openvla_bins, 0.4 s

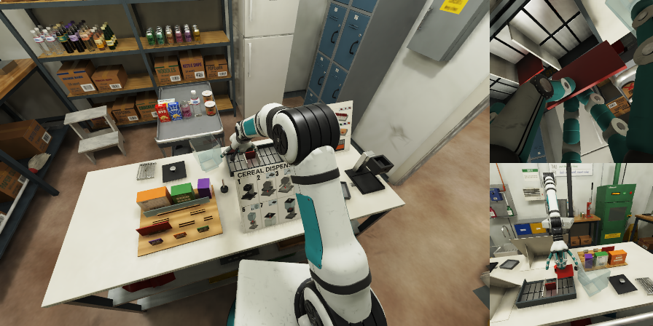R -35 -80 982, -16 21 97, -21 -96 17, 1, tips 0 -7 146, 89 -29 145, 6 8 148, -5 7 147, -89 -29 145. Base. Camera 854, 0 -65 -76

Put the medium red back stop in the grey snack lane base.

128 142 144 128 128 128 7 128 128 128 128 128 128 128 128 128 128 128 128 128 128 128 128 128 128
